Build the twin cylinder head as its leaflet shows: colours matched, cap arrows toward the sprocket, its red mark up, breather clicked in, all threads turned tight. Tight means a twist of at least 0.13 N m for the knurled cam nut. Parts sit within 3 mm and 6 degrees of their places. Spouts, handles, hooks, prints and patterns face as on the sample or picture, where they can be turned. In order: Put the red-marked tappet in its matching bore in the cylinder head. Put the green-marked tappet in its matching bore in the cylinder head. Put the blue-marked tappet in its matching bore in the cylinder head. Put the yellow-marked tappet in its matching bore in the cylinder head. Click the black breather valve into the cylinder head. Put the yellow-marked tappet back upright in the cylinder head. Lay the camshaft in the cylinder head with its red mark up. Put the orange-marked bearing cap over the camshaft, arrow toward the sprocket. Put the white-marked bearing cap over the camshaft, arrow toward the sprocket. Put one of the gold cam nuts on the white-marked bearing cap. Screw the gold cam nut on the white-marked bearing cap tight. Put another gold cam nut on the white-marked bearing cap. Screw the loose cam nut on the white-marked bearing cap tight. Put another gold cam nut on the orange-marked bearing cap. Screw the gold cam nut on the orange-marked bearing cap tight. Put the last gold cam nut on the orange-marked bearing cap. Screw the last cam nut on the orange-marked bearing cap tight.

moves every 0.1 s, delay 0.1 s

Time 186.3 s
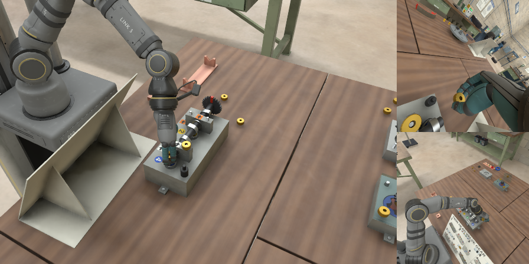C545 R486655396501600499503499400018t512523604i518553605m504554605e424576462

R493514550
R495520536501499501500
R497517518501499500500
hold
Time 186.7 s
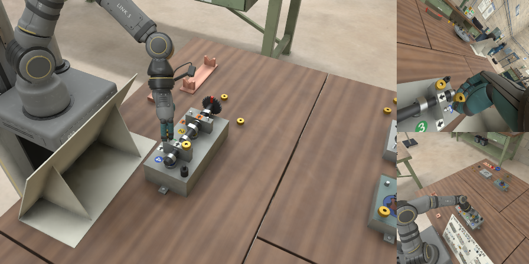C545 R484660410500600500504500400018t512523604i518553605m504554605e420575468

R500503501
hold
hold
R500501500
R500503501501500499500
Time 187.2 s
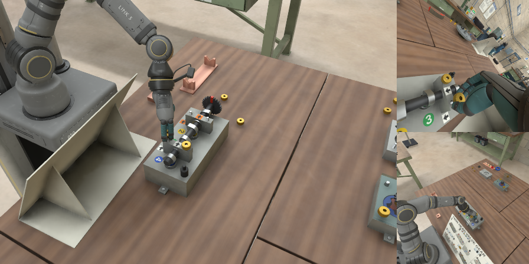C545 R484661411500600500505500400018t512523604i518553605m504554605e420575468

R500505501
R500506500
R499506499500500499500
R499506499
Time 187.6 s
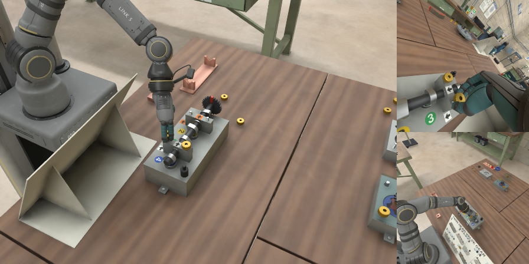C545 R485663411501600501505501400018t512523604i518553605m504554605e421576469

hold
hold
hold
hold
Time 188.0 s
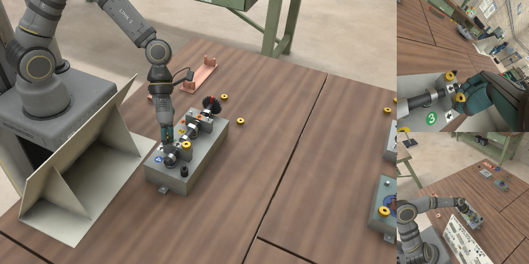C545 R484664411502600500505500400022t512521604i518555606m503556606e421576469

Rt501505499i499496499m500498500
Rt500499500i500499500m500499500
Ri500501500m500501500
Rt500498500i500501500m500502500
Rt500498500i500502500m500502500
Rt500497500i500503500m500503500
Rt500493500i500510499m500508499
R500500499t500495500i500508500m500507500
hold
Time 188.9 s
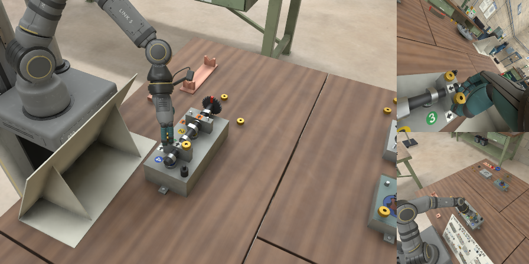C545 R484664411502600500505500400034t512516604i518563605m503562605e421576469

Ri499501500
R500500499
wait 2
R499500494500500501500
R499500490499500502500
R506500485
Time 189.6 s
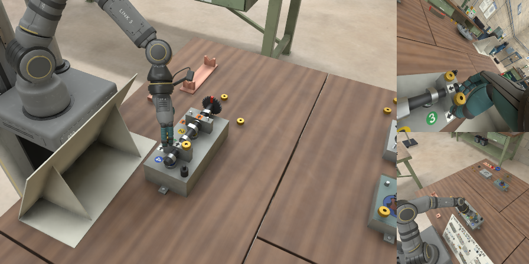C545 R484665410501600500505500400036t512515604i517564605m503564606e422576469

R513500482
R512500478t501501500
R503500474t502505500
R488500478t500508500
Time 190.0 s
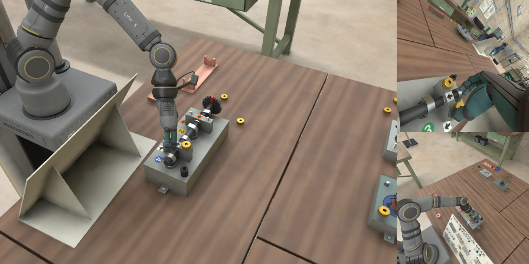C545 R488665405500600500505500400042t514509605i517564605m503564606e426578466

R477500488t498508500
R475500504t494507499
R482501517t493501499
R497501523t494497500
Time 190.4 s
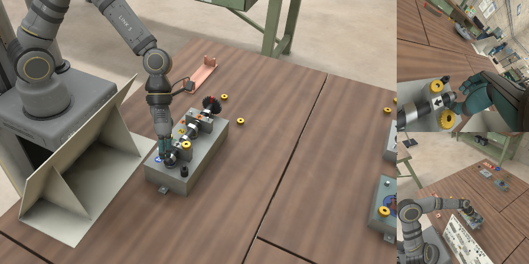C545 R481664402500600500504500400029t515522604i517564605m503564606e422576466

R512501521t496494501
R521500509t499492501
R525500496t503493501
R518500483t509496501
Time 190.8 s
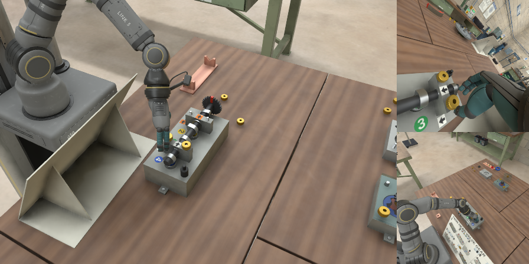C545 R484665408500600500505500400038t502514604i517564605m503564606e424577468

R506501476t513503501
R489501477t511511500
R477500486t504514500
R476500503t498513499
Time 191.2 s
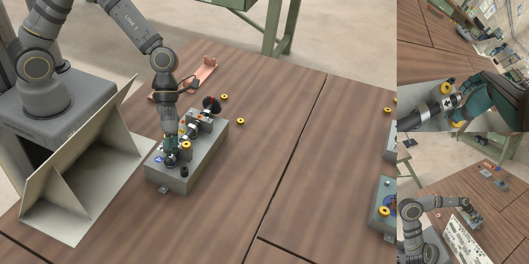C545 R486665402500600500505500400043t522508604i517564605m503564606e425577465

R481500516t495509500
R496501523t493501500
R511501522t492495501
R522501511t493488502
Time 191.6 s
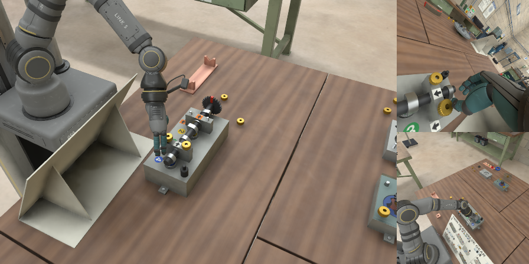C545 R481665405500600500504500400022t515530602i517564605m503564606e422576468

R526501500t498483503
R520501488t505479504
R510501482t510479504
R496502485t516481504
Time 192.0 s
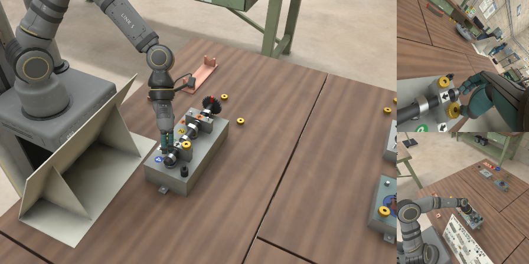C545 R486664403499600500505500400030t497521601i517564605m503564606e426578466

R484503493t518483503
R481503508t520486502
R485502519t515488500
R499502526t510488500
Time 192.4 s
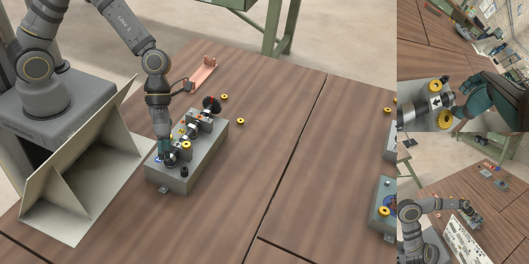C545 R481665401500600500505500400035t515517604i517564605m503564606e422576466

R514502525
R524501511
R525501495t505498500
R514501481t494507500
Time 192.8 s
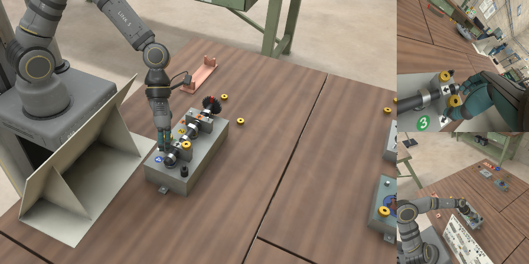C545 R485665408500600499505499400047t522504605i517564605m503564606e424578468

R502500476t491510500
R488500481t492509500
R478500490t495506500
R476500504t493505500
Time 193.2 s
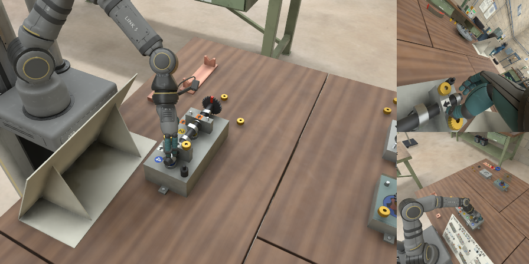C545 R485665401500600500504500400035t520516605i517564605m503564606e426578466

R480501517t490500500
R497501524t491496500
R510501524t495493500
R513501520t499493500
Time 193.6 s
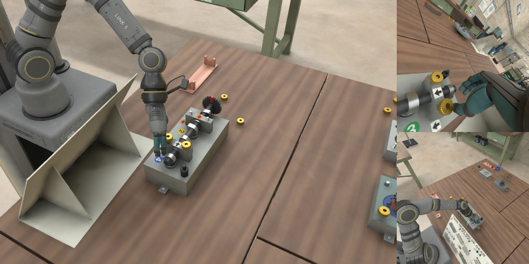C545 R481665406500600500505500400031t508520604i517564605m503564606e422576468

R509501516t503494500
R504501510t506496501
Rt504499501
R500500501t503501501
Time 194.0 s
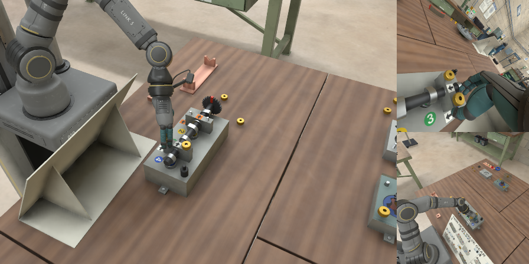C545 R484666411500600499505499400039t511513605i517564605m503564606e422577470

Rt502502500
hold
R500499498
R500498494
R501497490
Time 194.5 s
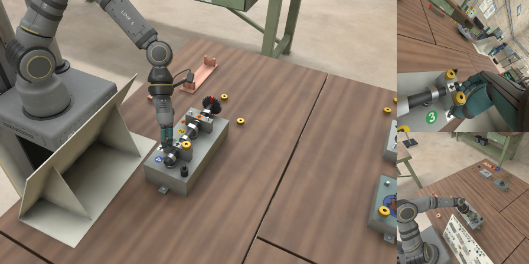C545 R484666411500600500505500400037t512515605i517564605m503564606e422577470

R508498486
R514499483
R512500478
R502500475t501505500
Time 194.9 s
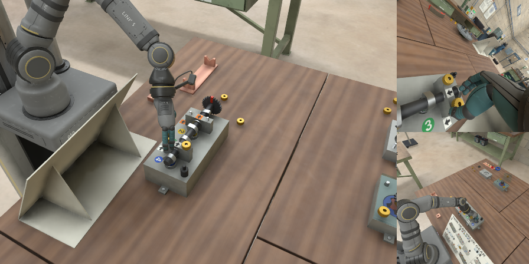C545 R487665407500600500505500400041t512510605i517564605m503564606e426578468

R488500479t500507500
R477500488t498508499
R475501504t494507499
R481501517t492501499
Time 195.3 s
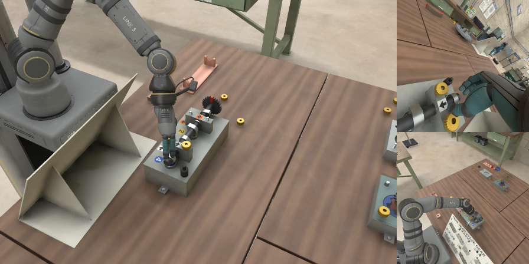C545 R484665401500600500504500400032t518519604i517564605m503564606e424577466

R497501523t494497500
R512501521t496494501
R522501509t499493501
R524501496t503493501
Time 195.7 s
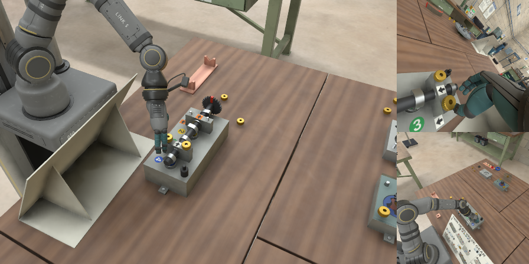C545 R482665407500600499505499400032t505519603i517564605m503564606e423577469

R517501483t508497501
R505501475t512504501
R489500477t510510501
R478500486t504514500
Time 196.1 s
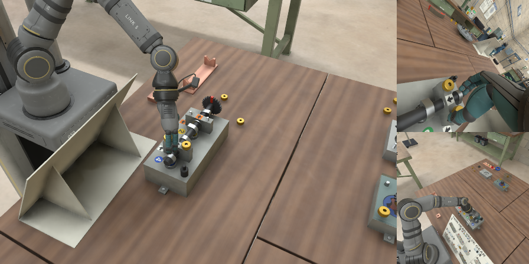C545 R487665402500600500505500400045t519507605i517564605m503564606e427578466

R476500503t497513500
R480501516t494508499
R496501524t493501500
R509502524t492495500
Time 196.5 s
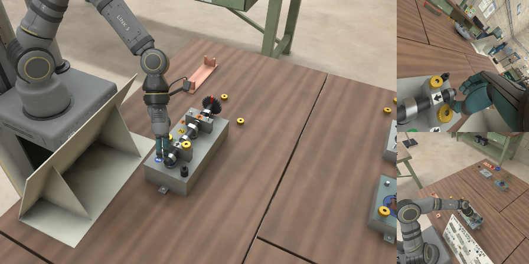C545 R480665404500600500504500400025t518526603i517564605m503564606e422576467

R514502521t494489502
R512502519t499485503
R508501514t506484503
Rt508489502
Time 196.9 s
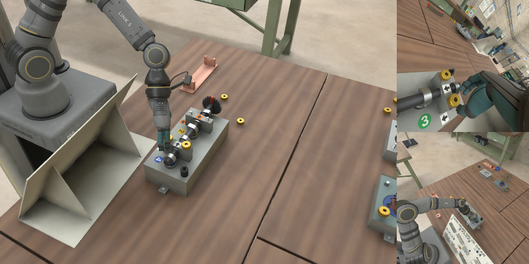C545 R484666411500600499505499400035t509516604i517564605m503564606e422577470

Rt504497500
Rt502502500
hold
Rt500504500i500497500m500497500
R500499498t500504499m500498499
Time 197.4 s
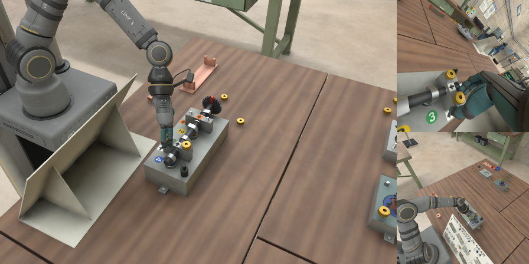C545 R484666411500600500505500400036t512515605i517563605m503563606e422577470

Rt501511498i500492499m500496499
R500499497t500504500i500496500m500495500
Rt500503500i500495500
Rt500496500i500496500m500496500
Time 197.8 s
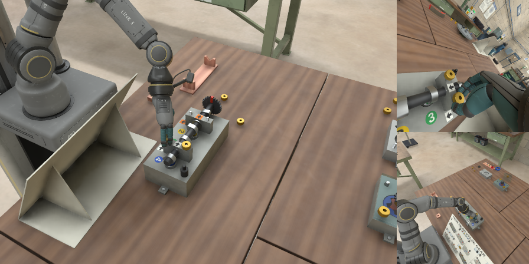C545 R484666411500600500505500400025t513520604i517557605m503558605e422577470

Rt500497500i500495500m500495500
Ri500495500m500495500
Ri501500500m500495500
Ri500501500m500495500
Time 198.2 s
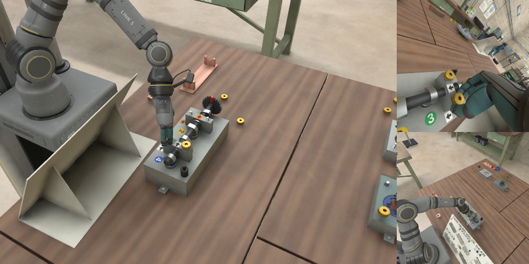C545 R484666411500600500505500400023t513517604i518554606m503552606e422577470

Rm500497500
Rt501510499i499492498m500497499
Rt502519496i499486496m500495497
Rt502525492i499482493m501492496
R499500500500503500500
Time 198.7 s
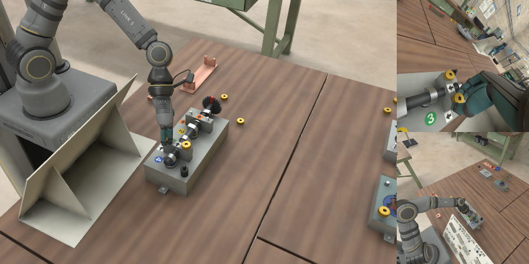C545 R484666411500600500505500400018t513521604i517552605m503551605e422577470

R499500500500520500500t502524492i500481493m501490496
R499500500500538500500m500490496
R500500500500553500500
R500500500501558500500i499482493
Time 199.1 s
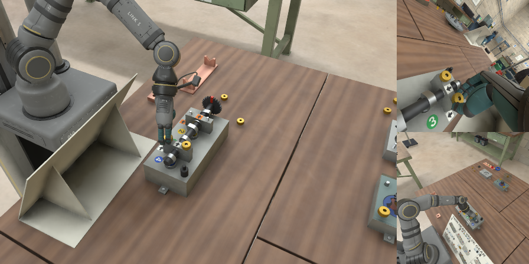C545 R484665411500600499470499405017t511522604i519551606m503551605e429582472

R499500501501559500500t504522493i498485494m500492497
R499500501501555500500t506523492i497485493m501491496
R499500501500539500500t509524492i496484493m501490496
Rt509521493i498485494m501491496
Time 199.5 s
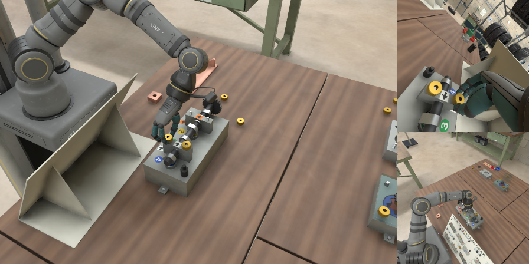C545 R484666411500600500419500441016t507522604i518550605m504551606e441593468

Rt511524492i499484493m500490495
hold
R500500501t512524492i497484493
R500500501501503500500i496483493
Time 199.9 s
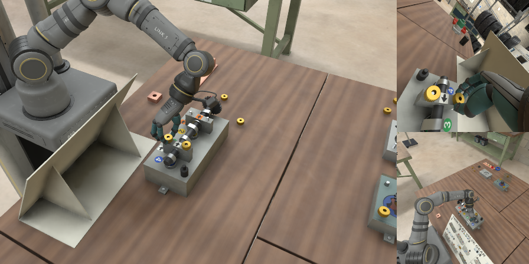C545 R484666411500600499416500446015t508523604i520550605m503551605e441594467

R500500501501518500500
R500500501500536500500
R500500501500549500500t513523491i497482492
R500500502500551500500
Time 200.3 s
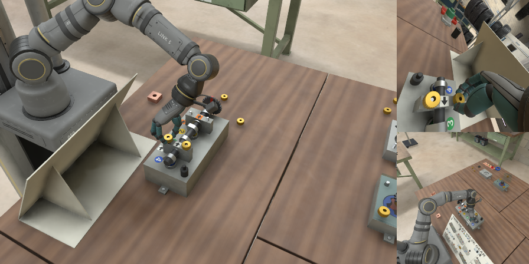C545 R484666411500600499403500476015t508523604i521549605m503552605e446598462

R500500501501537500500
R499500500501520500500t515522491i492482491m501489495
R499499499
R499499500t518521491i492481490m501488495
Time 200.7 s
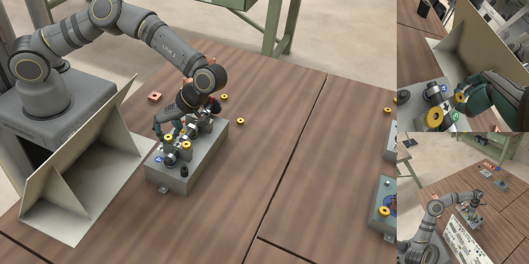C545 R484666411499600500400499508013t507525603i523549605m502552605e448601456

hold
Rt512518494i496483492m501493497
Rt504507499i500494498m500499499
Rt499501500i502500500m500502500
Rt500499500i502500500m500502500
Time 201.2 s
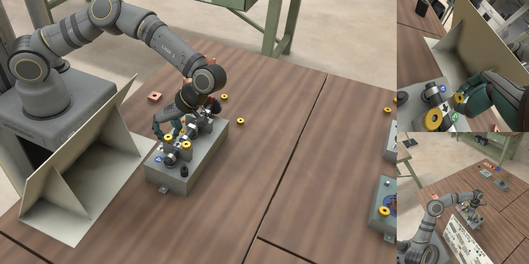C545 R483666411499600500400499508016t507523603i520552606m502550605e448601456

Ri501501500m500502500
Rt501498500i501501500m500502500
Rt502495500i501506499m500507500
Rt504493501i500509499m500508500
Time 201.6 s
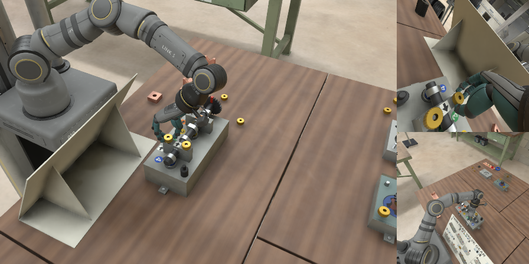C545 R484666411500600500400500508022t507521603i522555606m502555605e448601456

Rt504496501i497508499m501506500
Rt504499501i497503500m501503500
Ri497500500
hold
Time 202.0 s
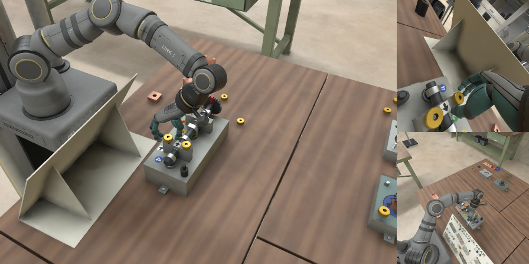C545 R484666411500600500400500508032t512517604i519562605m503561605e448601456

hold
R500492499t501497500i499503500m500504500
R500483501500500498500
R504468509499497493500
R508459518498493486500i500501500
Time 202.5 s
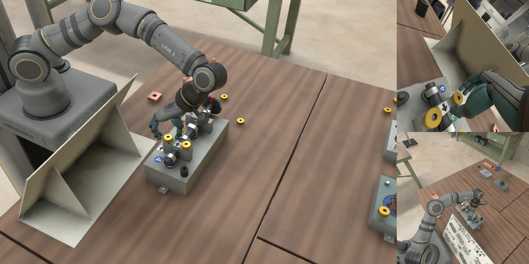C545 R484662412501600500400501508037t513515604i517564605m503564605e447598457

R512458527498488483500
R514464531497486482500e469468527
R515472532496484483500
R516479532495484484500
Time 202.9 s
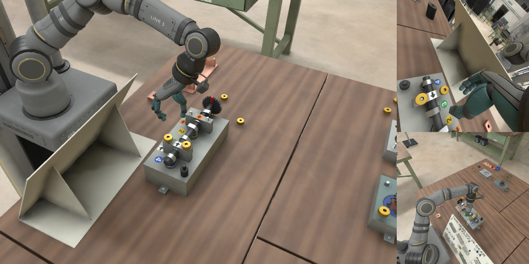C545 R489648422523597498403523492038t513514604i517564605m503565605e436587466

R516484532494483486500
R516488532493482488500
R516491531492481489500
R516493530492481490500
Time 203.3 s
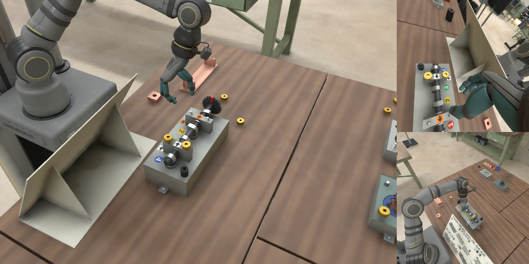C545 R496643433538592497412536470038t513514604i517564605m503565605e427581472

R515495529491481491500
R515497528490481492500
R515499528489480493500
R515500528489480494500
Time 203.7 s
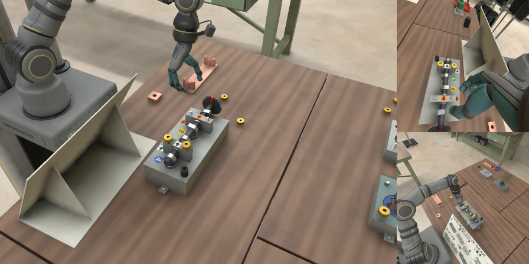C545 R500642442547588497423539450038t513514604i517564605m503565605e421580477

R515502527489480496500
R515503526489481497500
R515505526488480498500
R515506526488480499500
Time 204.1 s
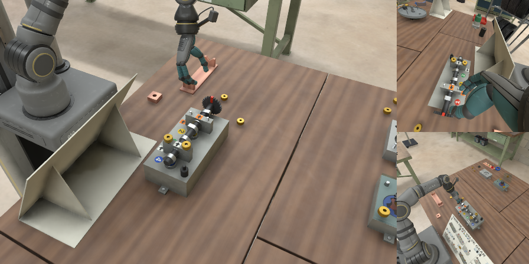C545 R506642452552585497439535428038t513514604i517564605m503565605e419581483

R514508526488480501500
R515508525488480502500
R514510524488480503500
R515511524489480504500
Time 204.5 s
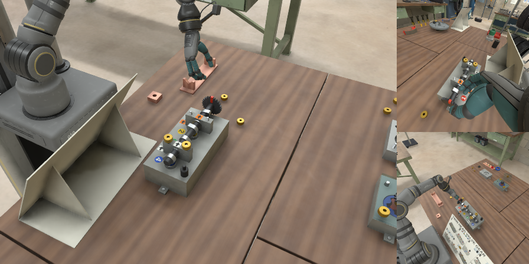C545 R511645461552586497458522412038t513514604i517564605m503565605e419585488

R514513524489481505500
R515514524490481506500
R514516523490481507500
R515518523491480508500
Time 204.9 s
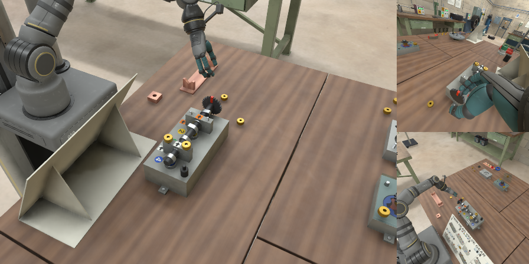C545 R516650470547588497479508403038t513514604i517564605m503565605e421590492

R515520522492480510500
R515522523493481511500
R514525522494482512500
R513528521495482513500
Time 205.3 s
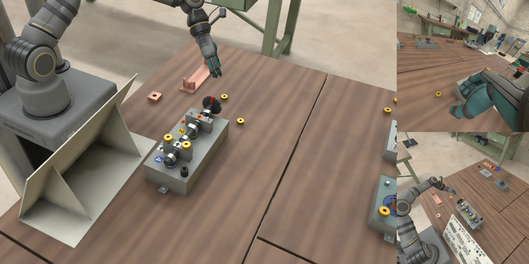C545 R521658479535594498504496400038t513514604i517564605m503565605e426596493

R513532520496482514500
R513535518497483516500
R513540517498484517500
R513544516499486518500
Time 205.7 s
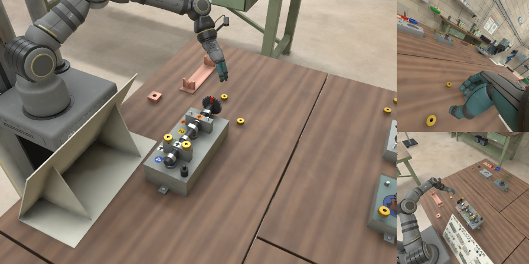C545 R524668485520598498523494403038t513514604i517564605m503565605e434605492

R510543513500489516500
R507537509501492513500
R503524504501496508500
hold
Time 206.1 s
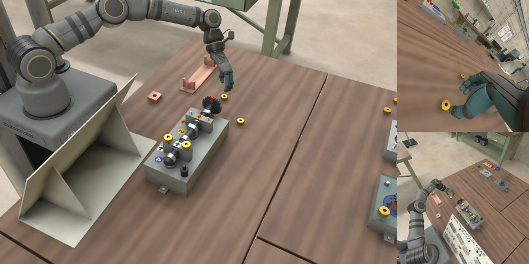C545 R527683490502600499536498407038t513514604i517564605m503565605e442619488

hold
R500499499
hold
hold
R500506498501500500500
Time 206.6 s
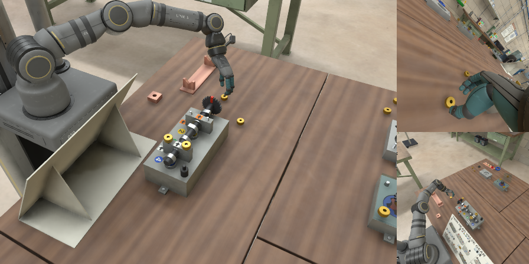C545 R527684490500600500537499407038t513514604i517564605m503565605e443620488

R500513498
R500519497
R500521498t500502500i500498500m500498500
R500518499t500505500
